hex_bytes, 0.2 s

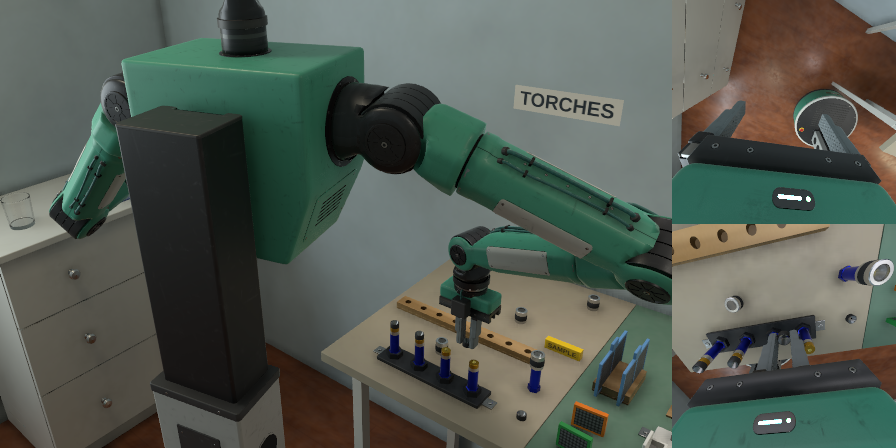R 237 777 1039, 0 100 1, 75 0 -66, 18. L -391 668 1564, 0 100 0, 89 0 -45, 110. Base. Camera 1661, -2 44 90, 100 4 0

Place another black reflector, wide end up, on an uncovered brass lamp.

6F37247A5800800800DCE800800800800800800000800800800
